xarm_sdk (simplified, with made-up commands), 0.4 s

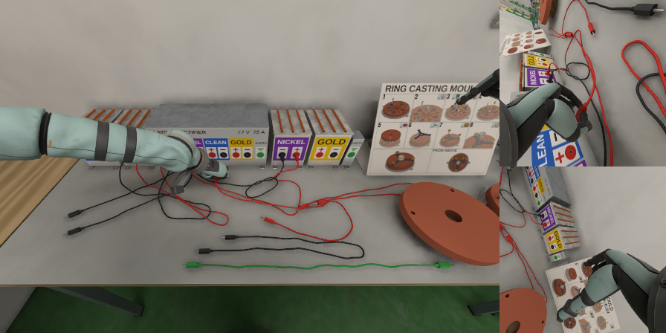R 471 -410 343, 11 -27 -96, 93 36 0, 61, tips 13 -11 103, 13 89 104, 5 37 63. L 574 108 56, 40 24 -89, -18 97 18, 0, tips 14 -33 88, 15 -51 91, 6 -38 52. Base. Head 0 34. Camera 183 -1 509, 70 0 -72, 0 -100 0
right.set_servo_cartesian([470.6, -410.3, 342.9, 179.9, 17.0, 111.3])
right.set_gripper_position(642)
right.move_thumb(12.8, -10.6, 103.2)
right.move_index(13.0, 88.9, 103.9)
right.move_middle(5.0, 36.8, 62.5)
left.set_servo_cartesian([574.4, 107.8, 56.3, 168.7, 25.3, -174.4])
left.set_gripper_position(0)
left.move_thumb(13.9, -33.3, 88.3)
left.move_index(15.2, -50.8, 90.6)
left.move_middle(5.7, -38.1, 52.0)
base.move(0.0, 0.0, 0.0)
head.move(0.0, 34.4)

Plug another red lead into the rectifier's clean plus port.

right.set_servo_cartesian([470.7, -410.0, 342.8, 180.1, 17.0, 111.3])
right.set_gripper_position(638)
right.move_thumb(12.6, -10.3, 103.3)
right.move_index(13.4, 89.0, 104.2)
right.move_middle(4.8, 36.4, 63.2)
left.set_servo_cartesian([586.9, 132.6, 54.4, 166.9, 25.0, -185.5])
left.move_thumb(17.4, -50.9, 76.8)
left.move_index(19.2, -32.3, 77.6)
left.move_middle(5.7, -38.1, 52.9)
base.move(0.1, 0.0, 0.0)
